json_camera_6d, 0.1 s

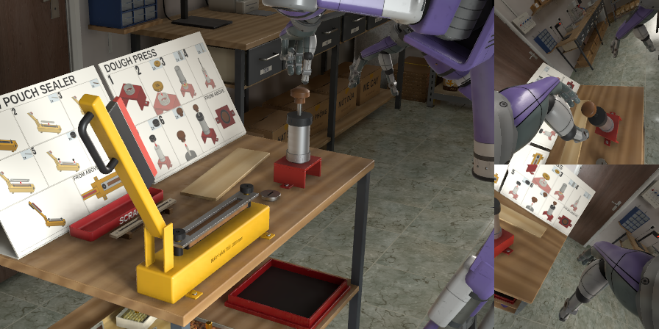R 315 -193 2058, -1 93 36, -82 -22 53, 96, tips 15 -12 123, 21 106 124, 4 106 125, -13 107 122. L 116 -202 1818, -3 93 37, 26 36 -89, 57, tips 15 -11 124, 24 -82 126, 6 -83 125, -10 -40 65. Base. Camera 737, 1 -93 -36
{"right": {"position": [0.315, -0.193, 2.058], "rotation": [-0.574, 0.290, -0.766, -0.819, -0.218, 0.531], "gripper": 0.096, "thumb": [0.015, -0.012, 0.123], "index": [0.021, 0.106, 0.124], "middle": [0.004, 0.106, 0.125], "ring": [-0.013, 0.107, 0.122]}, "left": {"position": [0.116, -0.202, 1.818], "rotation": [0.964, -0.072, 0.255, 0.263, 0.363, -0.894], "gripper": 0.057, "thumb": [0.015, -0.011, 0.124], "index": [0.024, -0.082, 0.126], "middle": [0.006, -0.083, 0.125], "ring": [-0.010, -0.040, 0.065]}, "base": [0.000, 0.000, 0.000]}

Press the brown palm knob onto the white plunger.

{"right": {"position": [0.315, -0.193, 2.058], "rotation": [-0.574, 0.290, -0.766, -0.819, -0.218, 0.531], "gripper": 0.096, "thumb": [0.015, -0.012, 0.123], "index": [0.021, 0.106, 0.124], "middle": [0.004, 0.106, 0.125], "ring": [-0.013, 0.107, 0.122]}, "left": {"position": [0.111, -0.202, 1.777], "rotation": [0.965, -0.085, 0.250, 0.264, 0.353, -0.898], "gripper": 0.067, "thumb": [0.015, -0.005, 0.124], "index": [0.024, -0.089, 0.126], "middle": [0.006, -0.090, 0.125], "ring": [-0.010, -0.041, 0.065]}, "base": [0.000, 0.000, 0.000]}
